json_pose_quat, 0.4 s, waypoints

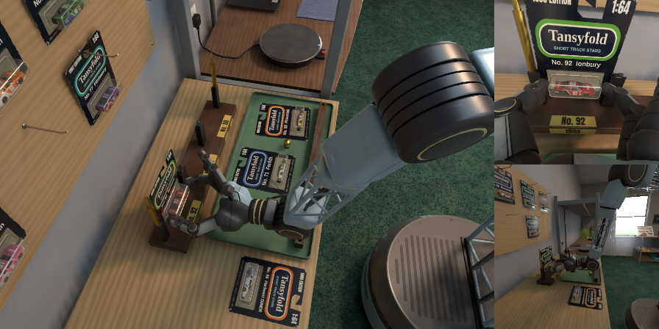R 922 125 877, 98 -10 -14, -10 -99 2, 86, tips 0 -58 176, 30 126 155, 0 51 178, -30 126 155. Base. Camera 682 560 1700, 10 -56 -82, -99 -15 -2
{"arm": {"position": [0.922, 0.125, 0.877], "rotation": [0.040, 0.756, -0.033, 0.653], "gripper": 0.086, "thumb": [0.000, -0.058, 0.176], "index": [0.030, 0.126, 0.155], "middle": [0.000, 0.051, 0.178], "ring": [-0.030, 0.126, 0.155]}, "base": [0.000, 0.000, 0.000]}

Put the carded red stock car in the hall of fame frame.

{"arm": {"position": [0.922, 0.125, 0.849], "rotation": [0.040, 0.756, -0.033, 0.652], "gripper": 0.071, "thumb": [0.000, -0.050, 0.176], "middle": [0.000, 0.041, 0.177], "ring": [-0.030, 0.127, 0.155]}}
